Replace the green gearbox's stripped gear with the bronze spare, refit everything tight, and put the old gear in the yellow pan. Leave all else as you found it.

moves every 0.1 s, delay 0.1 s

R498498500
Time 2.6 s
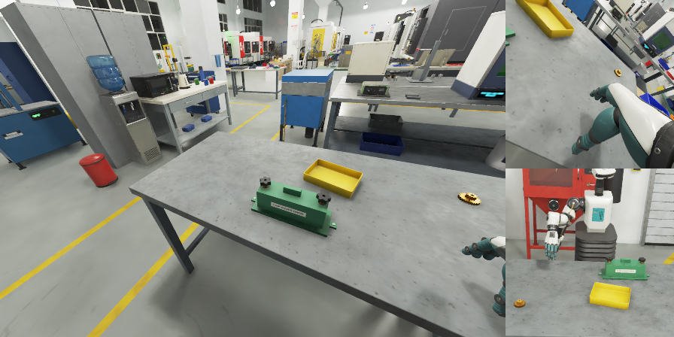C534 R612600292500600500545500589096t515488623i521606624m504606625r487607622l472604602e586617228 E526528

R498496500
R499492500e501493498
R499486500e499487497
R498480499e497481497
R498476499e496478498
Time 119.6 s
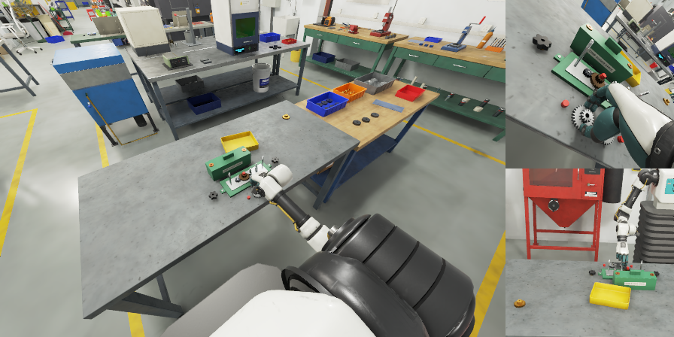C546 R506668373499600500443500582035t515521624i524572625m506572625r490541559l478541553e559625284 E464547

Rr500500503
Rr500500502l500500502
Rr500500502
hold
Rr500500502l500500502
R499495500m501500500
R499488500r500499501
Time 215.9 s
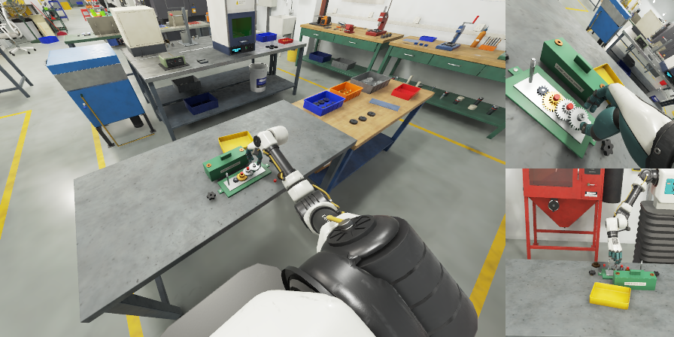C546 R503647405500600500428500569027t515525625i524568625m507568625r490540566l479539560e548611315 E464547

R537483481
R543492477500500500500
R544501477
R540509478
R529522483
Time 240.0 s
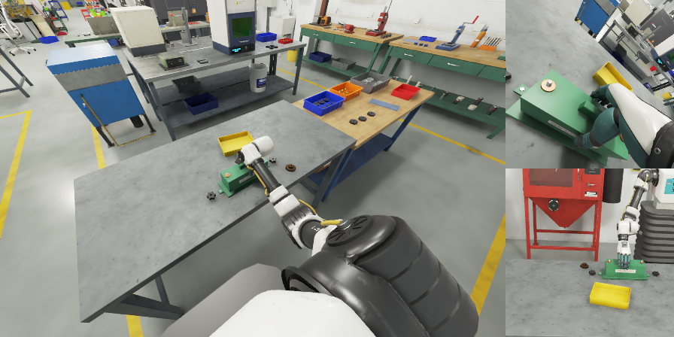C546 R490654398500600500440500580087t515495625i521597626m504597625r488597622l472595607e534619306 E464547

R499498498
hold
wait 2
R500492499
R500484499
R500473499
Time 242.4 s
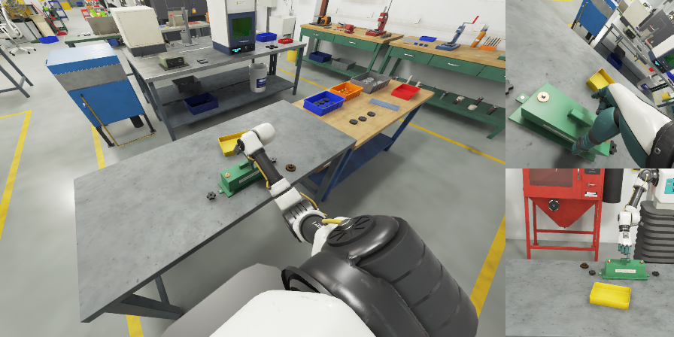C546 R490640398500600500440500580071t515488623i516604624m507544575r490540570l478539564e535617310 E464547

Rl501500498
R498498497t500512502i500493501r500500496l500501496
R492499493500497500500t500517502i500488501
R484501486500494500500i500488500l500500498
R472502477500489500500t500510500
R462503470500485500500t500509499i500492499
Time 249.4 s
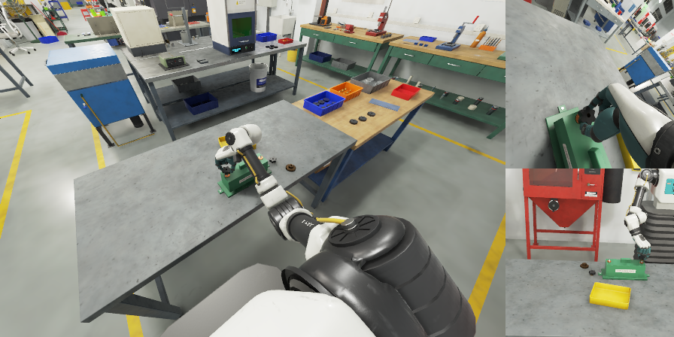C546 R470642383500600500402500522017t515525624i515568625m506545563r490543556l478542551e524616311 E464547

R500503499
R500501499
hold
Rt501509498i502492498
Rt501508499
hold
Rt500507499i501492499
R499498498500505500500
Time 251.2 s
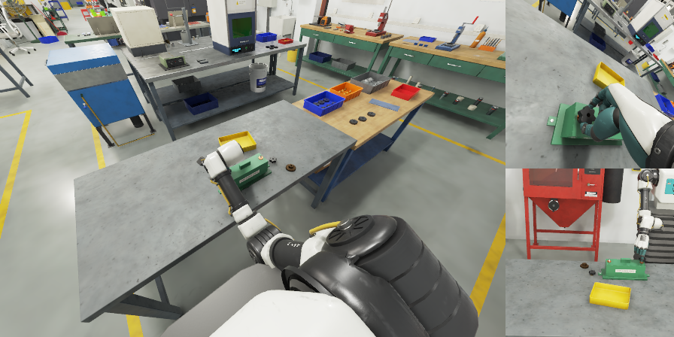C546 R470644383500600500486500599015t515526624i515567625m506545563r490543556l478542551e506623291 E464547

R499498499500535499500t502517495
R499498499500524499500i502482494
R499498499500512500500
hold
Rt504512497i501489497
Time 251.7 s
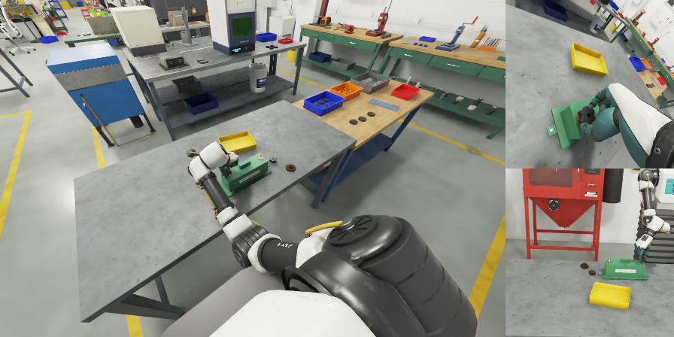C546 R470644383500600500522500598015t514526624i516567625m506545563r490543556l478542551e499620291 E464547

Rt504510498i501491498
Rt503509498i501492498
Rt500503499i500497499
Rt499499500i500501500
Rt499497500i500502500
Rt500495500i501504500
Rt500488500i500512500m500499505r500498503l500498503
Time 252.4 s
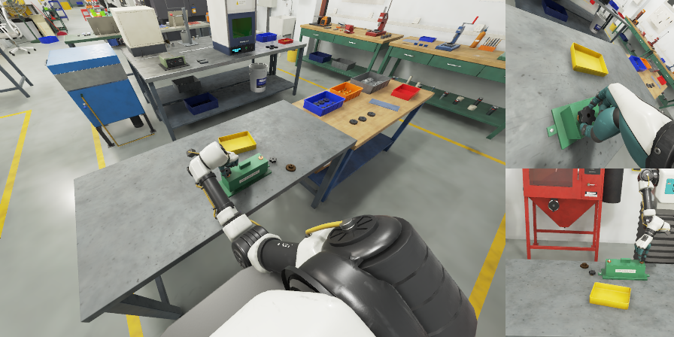C546 R470644383500600500521500598020t514522624i515570625m506545563r490543556l478542551e499620291 E464547

Ri500513500m500499506r500499503l500499503
Rt500493500i499508500m500500506r500498506l501498506
Rt501498500i500502500m500500506r500499503l501499503
Ri500499500m500500505r500500502l501498504
Rt501501500m500499504r500500502l501499503
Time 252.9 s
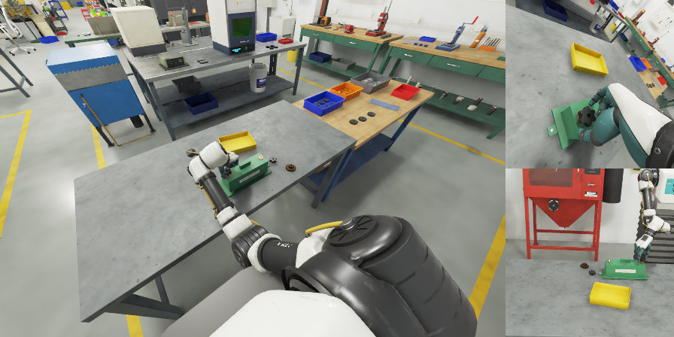C546 R470644383500600500521500598035t515513624i515581625m506544572r490541562l478539556e499620291 E464547

hold
Rm500500501r500500502
Rr500500502l500500501
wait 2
R499497491r500499501
R499495485
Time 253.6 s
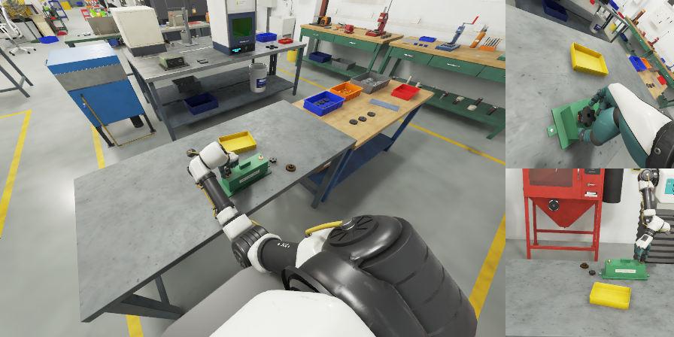C546 R470643383500600500522500598034t515513624i515581625m506544574r490541565l479539559e499620290 E464547

R505496484500493499500r500499501
R514497487500485499500
R518498487500481500500
R516498485500480500500i499495500
R509498484500479500500i499494500
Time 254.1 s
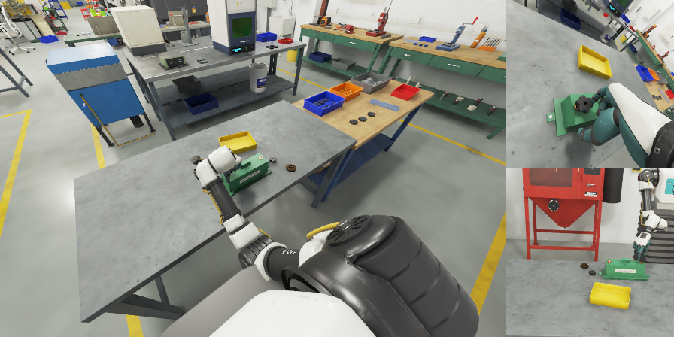C546 R475643376500600500499500600036t515513624i515584625m506544574r490540566l479539559e506625284 E464547

R502499484500479500500i500493500
R495499486500480500500i501492500
R490499489500480500500
R486499495500479500500i502495500
R486499500500479501500
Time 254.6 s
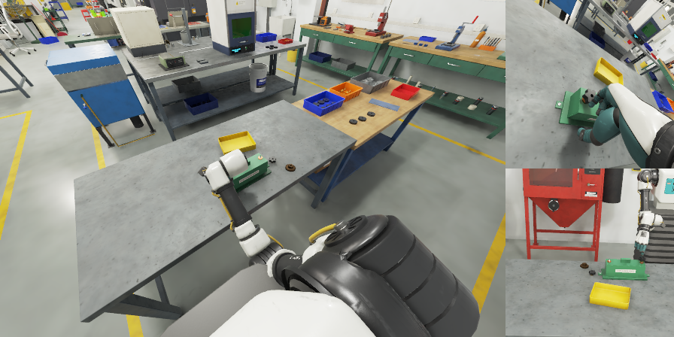C546 R473643371501600501465500594031t515514624i514575625m506544574r490540566l479539559e511627282 E464547

R488499506499479501500i502501500
R492499511499480500500i501503500
R497499516500480500500i501506501
R502499519500481500500i500508501
R507499519500485500500i499509501
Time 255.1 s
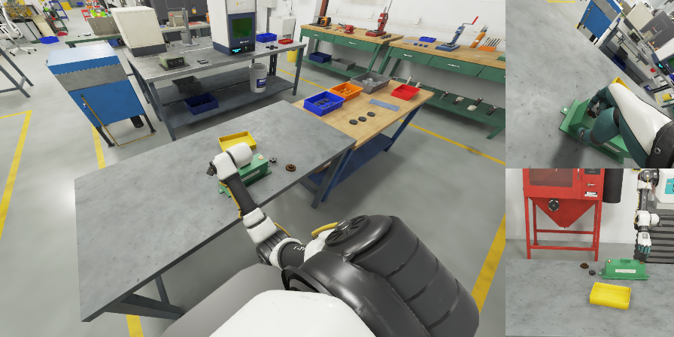C546 R470643376500600500435500576030t515514624i518574625m506544574r490540566l479539559e518625293 E464547

R511499518500490500500i499509500
R515499515i498506500
R517499510
R517498503i498500500
R516498497i498497500
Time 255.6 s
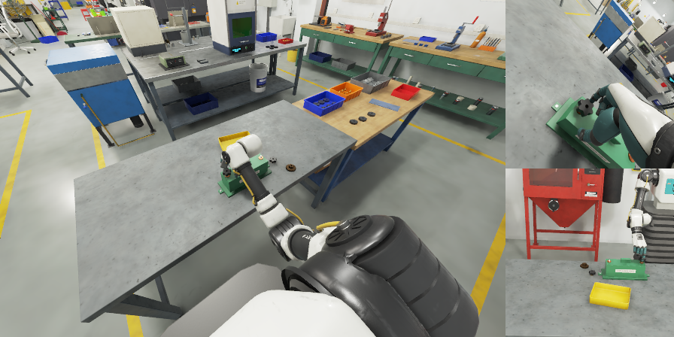C546 R476643382500600500428500569036t515514624i516586626m506544574r490540566l479539559e527623300 E464547

R514498492i497495499
R511499488i498493500
R506499484i499491500
R501499481i501490500
R494499480i502488500
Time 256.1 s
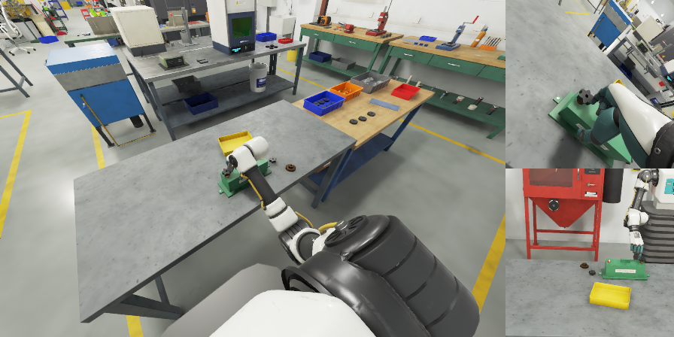C547 R481643377500600501429500570037t515514624i512587625m506544574r490540566l479539559e532625295 E464547

R486499480i503488500
R483499486i502494500
R482500492i502498500
R483500499i502502500
R485500505i501505500
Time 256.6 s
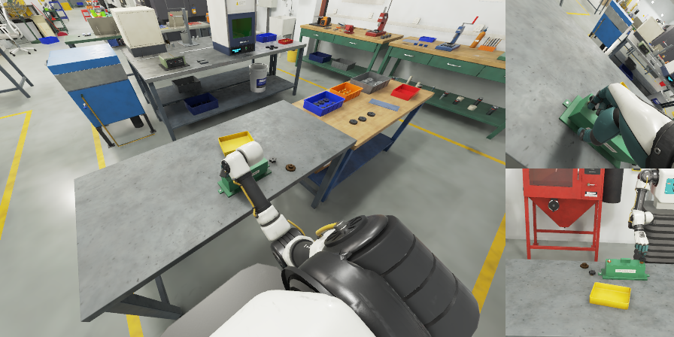C546 R474643373500600500428500570029t515514624i516571624m506544574r490540566l479539559e524627292 E464547

R489499511i500508501
R493499515i499511501
R499499518i498513501
R505499519i498512501
R511499516i498507500
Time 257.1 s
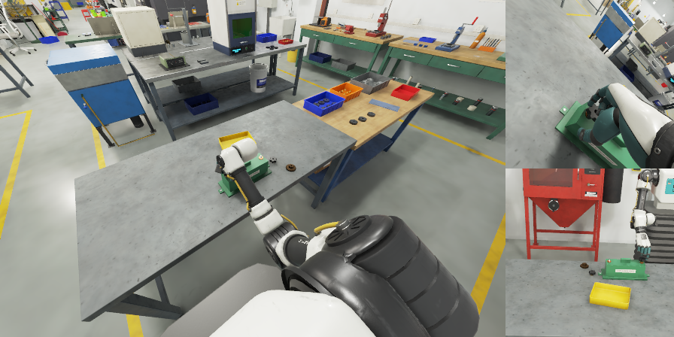C546 R472643379500600499428500569034t515514624i517582625m506544574r490540566l479539559e522624297 E464547

R514499512i497504500
R516498507i497501500
R517498501i497498500
R515498495i499495500
R513499490i500493500
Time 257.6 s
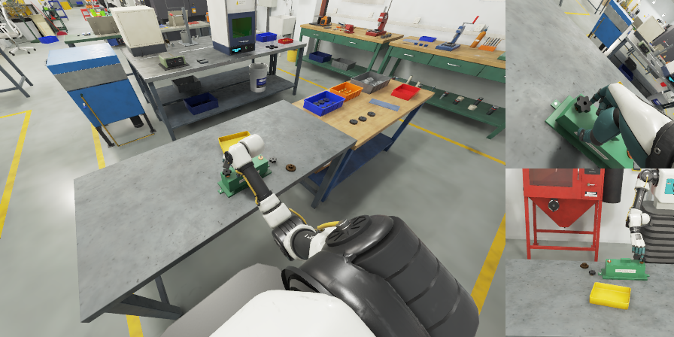C546 R478643382500600500428500570037t515514624i513588625m506544574r490540566l479539559e529623299 E464547

R509499486i501492500
R504499483i501490500
R498498481i502490500
R491499481i503490500
R486499484i503493499
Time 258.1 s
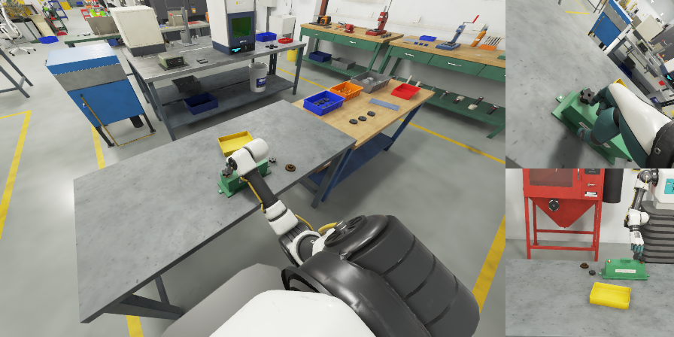C546 R479643375500600500429500570032t515514624i513578625m506544574r490540566l479539559e530626294 E464547

R483499488
R482499494i502501500
R483499500i501504501
R486500506i500507501
R489500511i500508501
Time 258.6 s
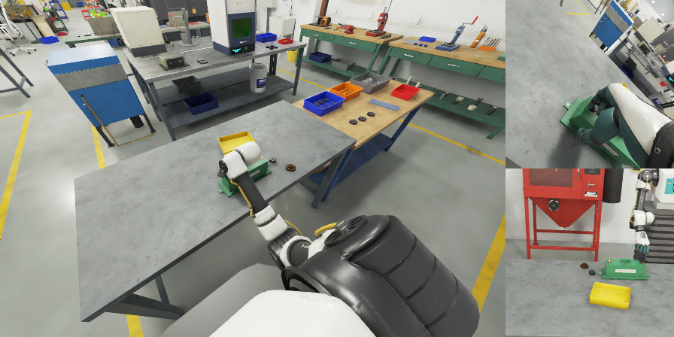C546 R473643374500600500428500570029t515514624i517572624m506544574r490540566l479539559e522626293 E464547

R494500515i499510501
R499499517i498511501
R506499517i498510501
R511499516
R515499511i497503500
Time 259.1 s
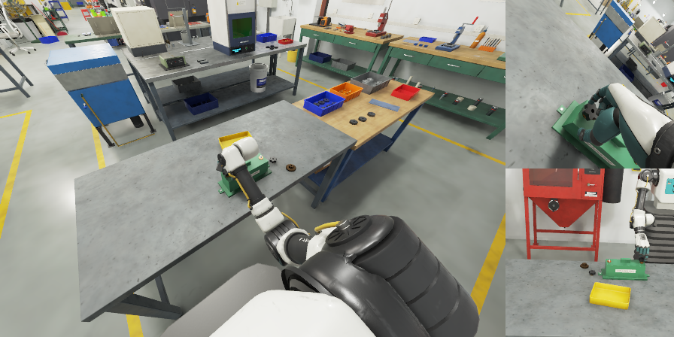C546 R473643381500600499428500569035t515514624i516585626m506544574r490540566l479539559e523623298 E464547

R516498506i497500500
R516498500i498498499
R515498494i499495499
R512499489i500493500
R508498485i501491500
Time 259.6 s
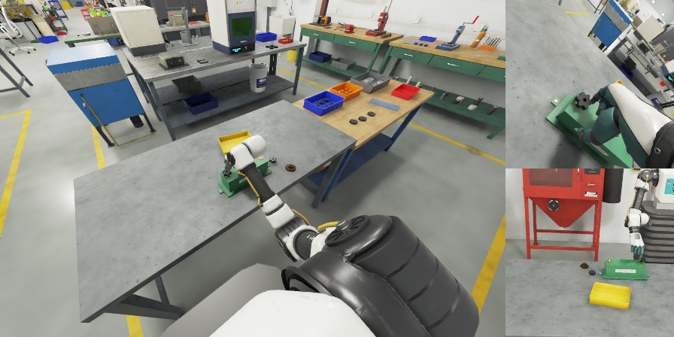C546 R480644380500600500429500570037t515514624i513587625m506544574r490540566l479539559e531624298 E464547

R501498482i501491500
R496498481i502491500
R489498483i502493500
R485499485i502496500
R482499490i502499500
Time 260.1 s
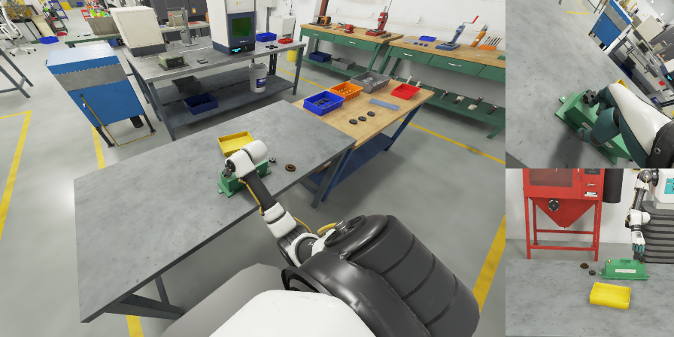C546 R478643374500600500429500570031t515514624i514575625m506544574r490540566l479539559e528626293 E464547

R482499496i502502501
R483499502i502504501
R486499507i501506501
R490499512i500507500
R495499515i499508500
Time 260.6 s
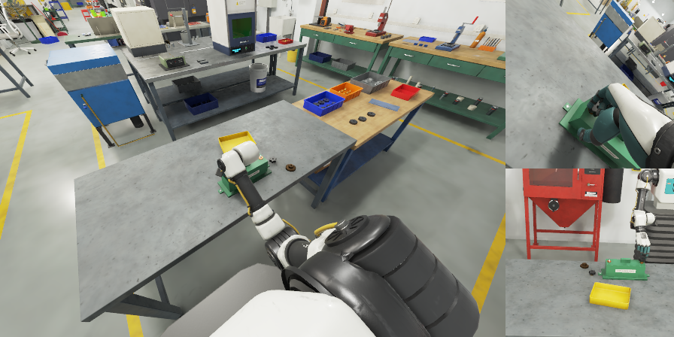C546 R471643375500600500428500570030t515514624i517574625m506544574r490540566l479539559e521626294 E464547

R501499517i499510500
R507499517i498509500
R512499514i498506500
R516499510
R517498504i497500500
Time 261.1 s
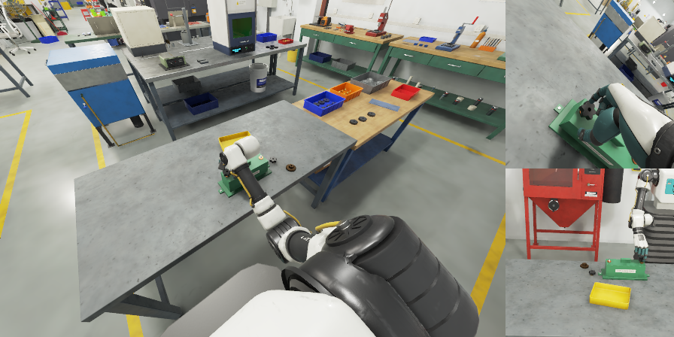C546 R475644382500600499428500569036t515514624i517586625m506544574r490540566l479539559e525623299 E464547

R517498500i497497500
R511498497i498492500
Ri499490500
Ri500494500
Ri501497500
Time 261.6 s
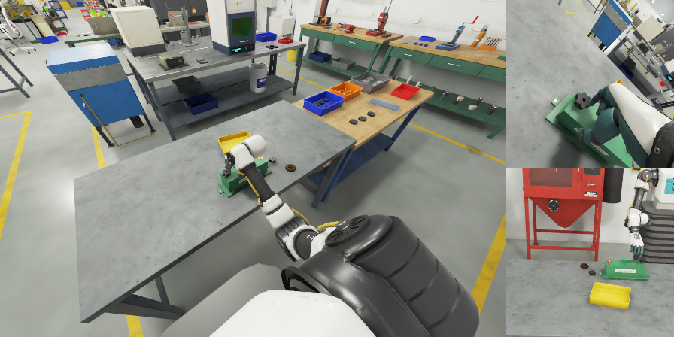C546 R479644382500600500428500570034t515514624i513582625m506544574r490540566l479539559e529623299 E464547

R500499499
R502499501i502497500
R504499504
R501498509501494500500
R493498513501483500500
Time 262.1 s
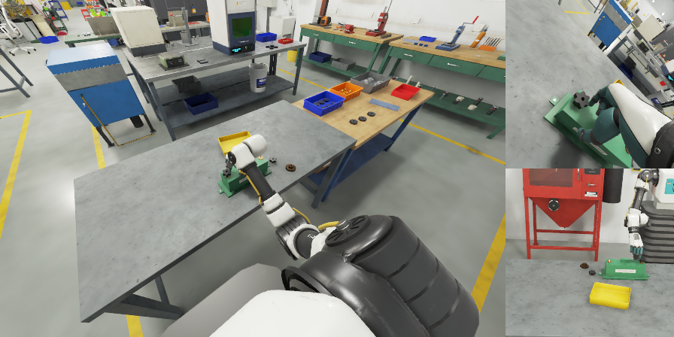C546 R480644384500600500427500568033t515514624i515579625m506544574r490540566l479539559e530622301 E464547

R486497512500474500500i500501500
R482498507500470500500
R482498501500470500500
R484498495500470501500
R488498490500470501500
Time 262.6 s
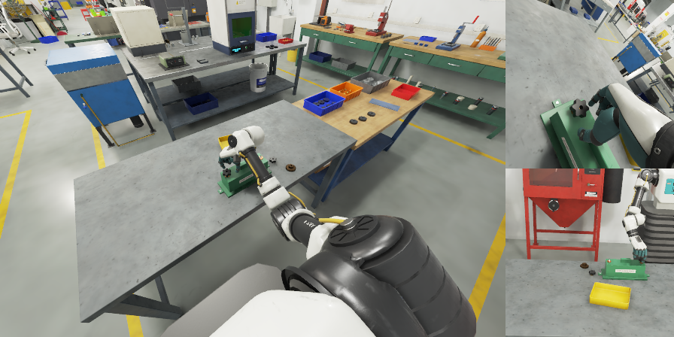C546 R472644387500600500404500526033t515514624i515580625m506544574r490540566l479539559e525615312 E464547

R492500487500470500500
R496500489500477500500
R498500493500488500500
hold
hold
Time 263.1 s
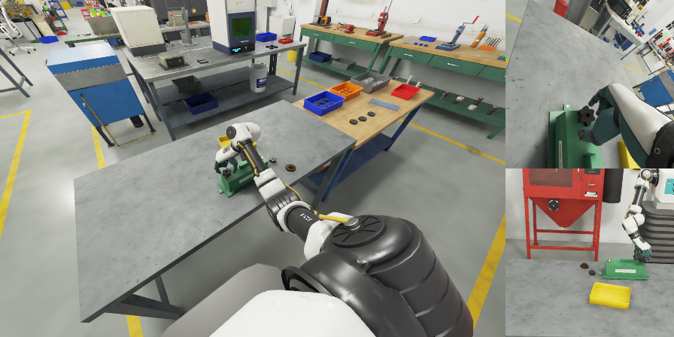C546 R470645383500600500400500495033t515514624i515580625m506544574r490540566l479539559e523612315 E464547

R500498499500500500500
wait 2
Rt500505500i500495500
hold
Ri500495500
Rt500504500i500495500
Ri500496500
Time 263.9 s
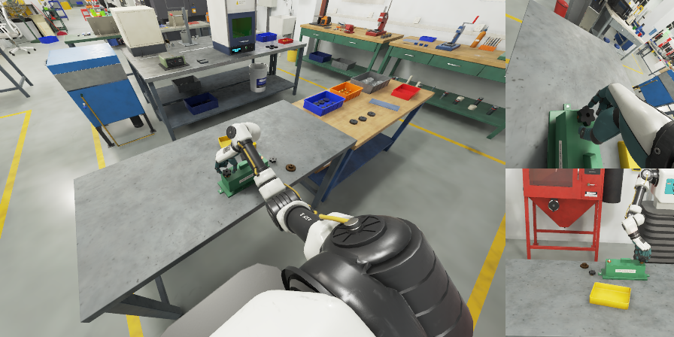C546 R470645383500600500400500495026t515518624i515575625m506544574r490540566l479539559e522612316 E464547

Rt500503500i500496500
Rt500503500i500496500
Rt500504500i500496500
Ri499500500
Rt500504500i500501500
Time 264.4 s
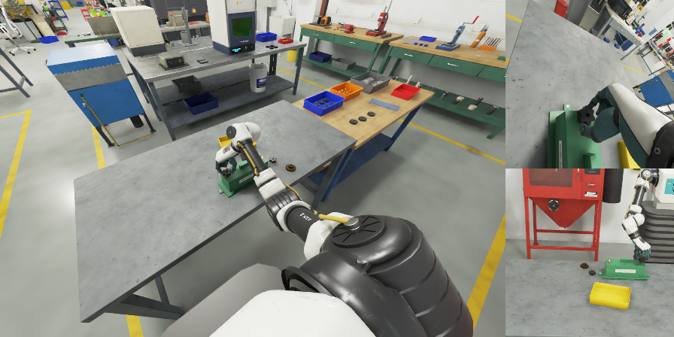C546 R470645383500600500400500495019t516524624i515571626m506544574r490540566l479539559e523612316 E464547

Rt499499500i500499500
Rt500508499i501489498m500500499r500500499l500501499
Rt501513497i502484496m500500497r500500497l501500497
hold
Rt501514497i502486497m500500497r500500497l501501497
Ri501486497m500500497r500500497l501501497
Rm500500497
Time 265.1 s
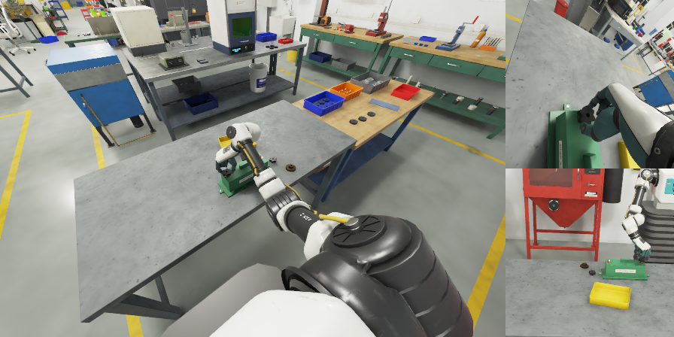C546 R470645383500600500400500495015t516526624i516568625m507544570r490540562l479540555e523612316 E464547

Rm500500497r500500497l500500498
Rt501515496i502485496m500500497r500501497l500500498
Rt501518495i502482494m500500497l500500498
R500498499500505500500t502523493i503477492m500500497r500501498l500501498
R500498499500515500500t501515496i501485496m500500497r500501498
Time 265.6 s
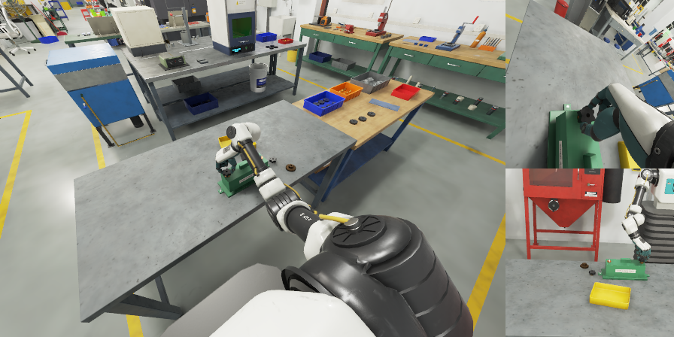C546 R470645383500600500400500497015t515526624i515567625m507544565r490541558l479540552e523612315 E464547

R500498499501527500500t502516495i502484495m500501498
R500498499501536500500t503519494i503481494m500501498r500501499l500501499
R500498499501540500500t503522493i503478493r499501499
R500498499500541500500t504525492i503475491
R499498499501542500500t505528490i503473489r499501499
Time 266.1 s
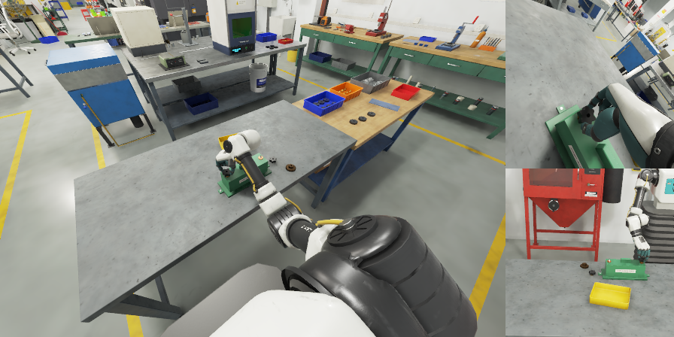C546 R470645383500600500414500552015t513526624i516567625m507545562r490542556l478542551e523620304 E464547

R500498500501542499500t506529489i504472488
R501498500501539499500t508530489i505473489
R501498500501534499500t510531489i505472489
R501498500501525499500
Rt514531489i502472489r500501500
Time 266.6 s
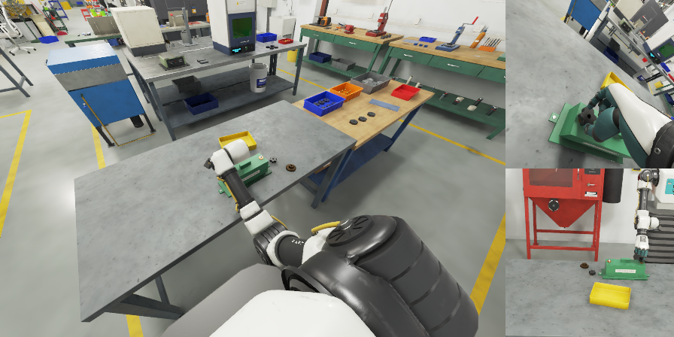C546 R470645384500600500457500590011t508528623i519564625m507545562r489542556l478542551e512623294 E464547

hold
R501498499500501500500t516530489i499472488
Ri495471486
hold
R501498499500502499500t518530488i500471487
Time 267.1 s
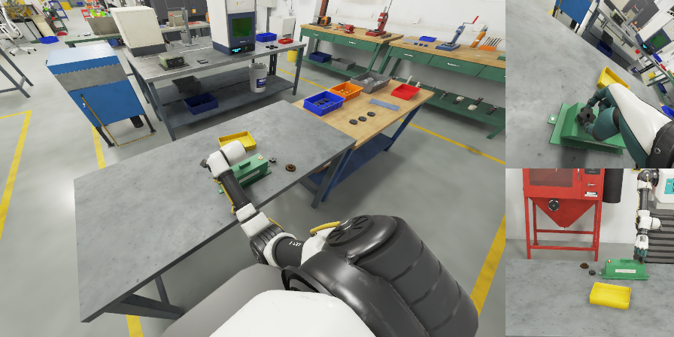C546 R470645383500600501460499592011t508529623i519564625m507545562r490543556l478542551e511623293 E464547

R502498499500510499500t519532487
R502498499500519499500
R502498499500528499500t520532487
R501498499500533499500
R501498499500532499500t521533486
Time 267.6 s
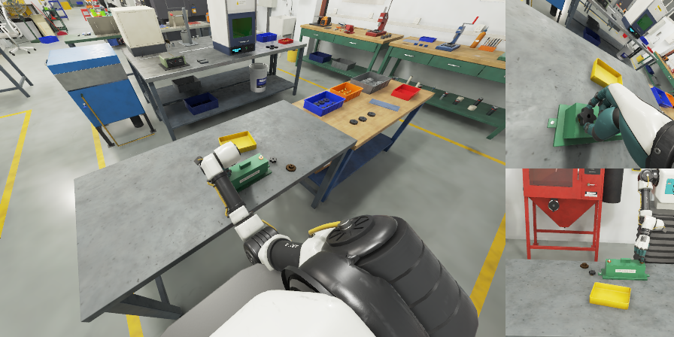C546 R470645383500600500491500600011t508528623i518565625m507545562r490543556l478542551e505622291 E464547

R502498499500527499500
R502498498500517499500
R502498498500509499500
hold
hold
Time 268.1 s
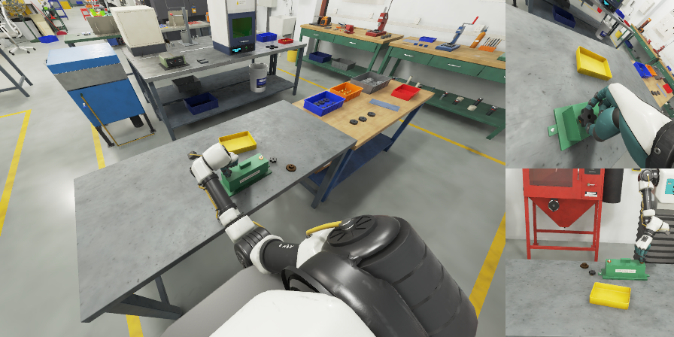C546 R470645383499600501513499599011t505529623i519564625m507545562r490543556l478542551e501621290 E464547

Rt515526492i501475490
Rt507509499i499492498
Rt500499500i500501500
Rt499497500i499504500
Rt500495500i499505500
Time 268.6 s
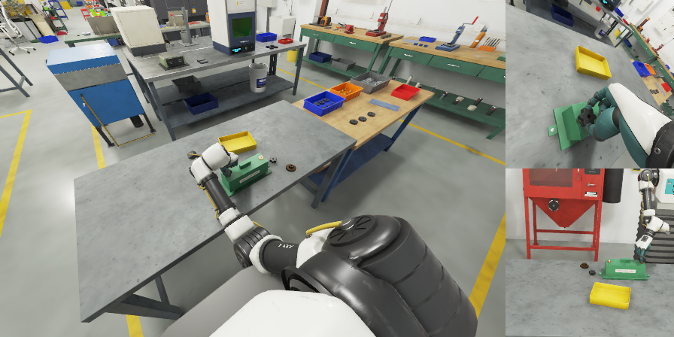C546 R470645384500600501515499599013t504527623i520566626m507545562r490543556l478542551e501621290 E464547

Rt506486500i498515500m500499505r500498503l500498504
Rt509485501i495517500m500499506r500499503l500499503
Rt511489501i495515499m500501507r500498507l501498506
Rt506498501i497502500m500500506r500500504l501499504
Rt503503500i499496500m500500505r500500504l500500503
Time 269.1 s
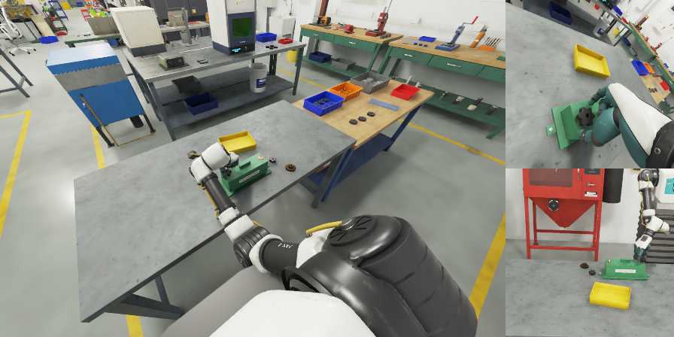C546 R470644384500600500516500599037t514512624i515584625m507545570r490541562l479539556e500621291 E464547

Ri500494500m500499504r500500502l500500502
Rt500502500r500500502
hold
Rr500500501l501500501
Rr500499501
hold
Rr500499501
hold
R500495499
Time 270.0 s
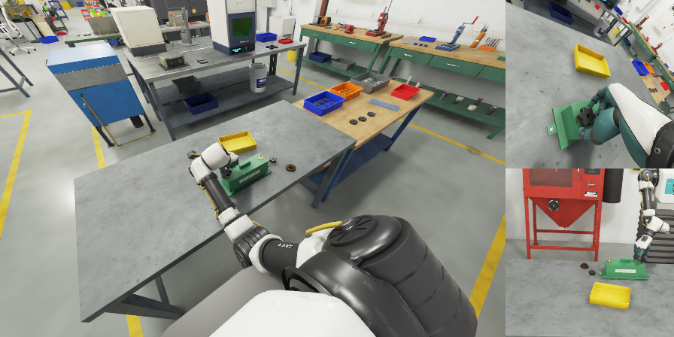C546 R470645383500600500516500599031t515515624i515578625m507544574r490540566l479539559e500620291 E464547

R500488499
R502476500500499500500
R504466502500497500500
R513464509500495500500
R525472518500494500500
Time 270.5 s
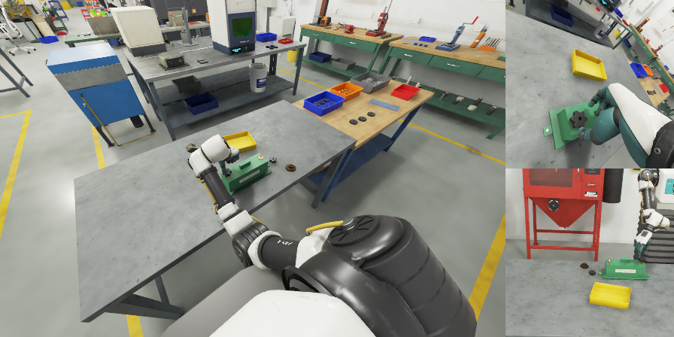C546 R472634385500600500512500599031t515515624i515578625m507544574r490540566l479539559e501619295 E464547

R536482526500494500500
R542491531500494500500
R544496533500493500500
R544497533500493500500
R545497533501493500500
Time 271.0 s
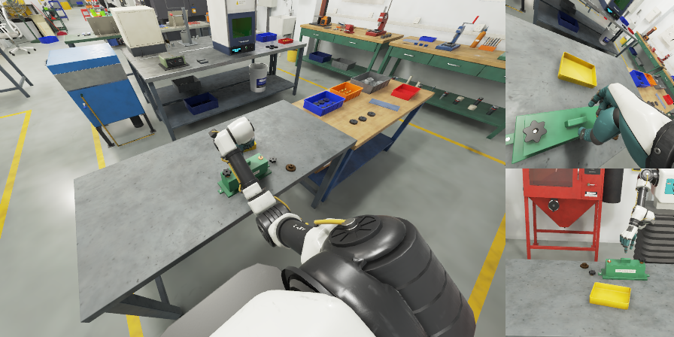C546 R492630400500600499501501600031t515515624i515578625m507544574r490540566l479539559e520616310 E464547

R544497533501494500500
R545498533500494500500
R544498533500494500500
R545499533501493500500
R545500532501493500500
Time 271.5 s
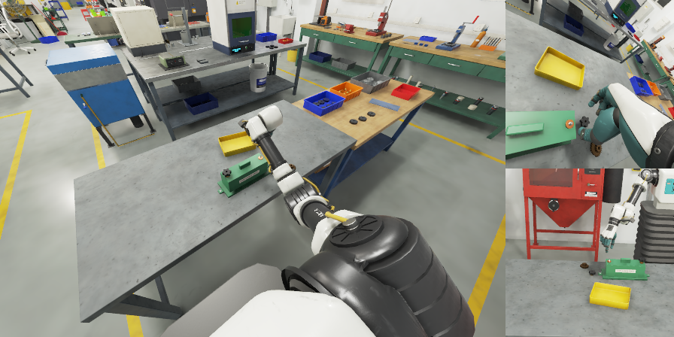C546 R514630417501600499490501599031t515515624i515578625m507544574r490540566l479539559e539607321 E464547

R540507529501494500500
R532518523501494500500
R520533514501494500500
R509546505501494500500
R502553500500494500500
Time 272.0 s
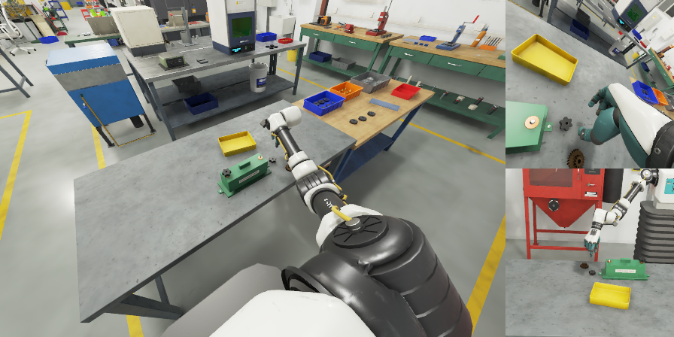C547 R528642428500600500479500598031t515515624i515578625m507544574r490540566l479539559e544601325 E464547

R499554497500494500500
R498546497501494500500
R499533498501496500500
R499519498501497500500
hold
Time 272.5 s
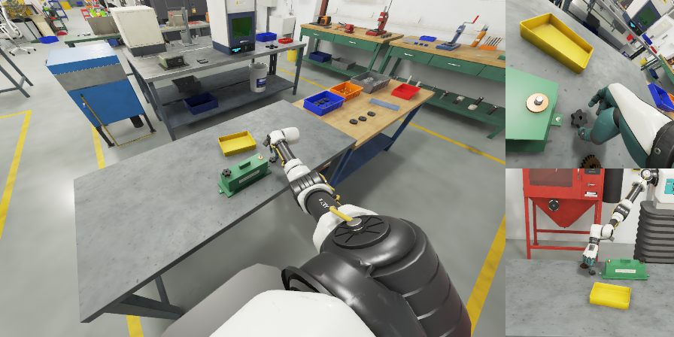C547 R528663428500600500471500596031t515515624i515578625m507544574r490540566l479539559e539602325 E464547

R499500497
hold
hold
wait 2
R499503498500501500500
R499508498
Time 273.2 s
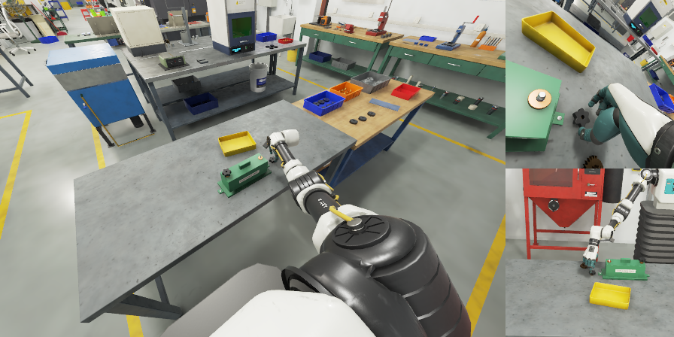C547 R528663428500600500471500596031t515515624i515578625m507544574r490540566l479539559e538602325 E464547

R499511498
R500510498
R500506498
hold
hold
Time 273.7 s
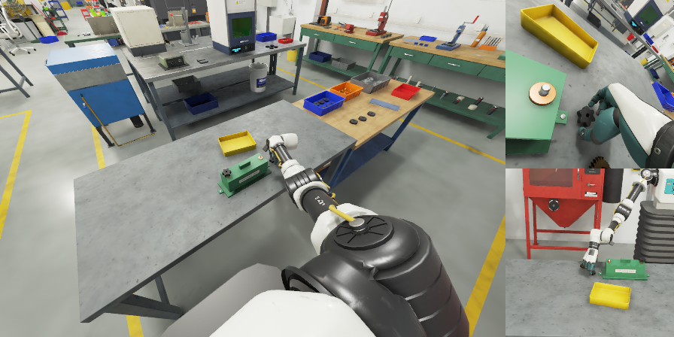C547 R528669428500600500471500596031t515515624i515578625m507544574r490540566l479539559e536600327 E464547

hold
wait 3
R500497497
hold
hold
hold
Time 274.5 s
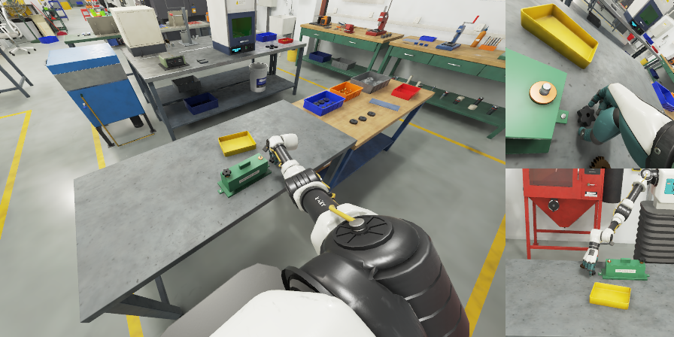C547 R528669427500600500471500596031t515515624i515578625m507544574r490540566l479539559e536601327 E464547

hold
Rt501505500i500495500
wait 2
Rt500504500i500496500
Rt500504500i500496500
Ri500496500
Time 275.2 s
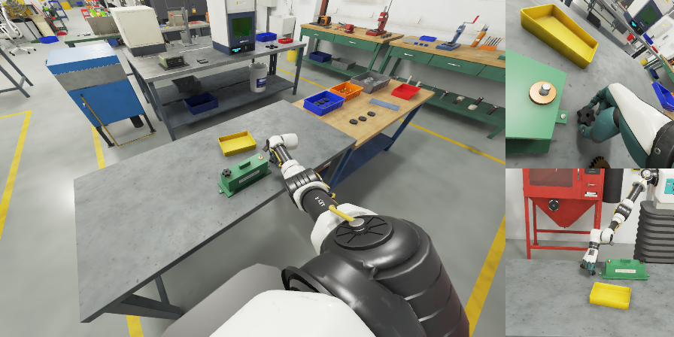C547 R528669427500600500471500596022t515521624i515572625m507544574r490540566l479539559e536601327 E464547

Rt500504500i500496500
Rt500499500i500496500
Rt500505499i500495499
Rt500509498i501492498m500500497r500500497l500500497
hold
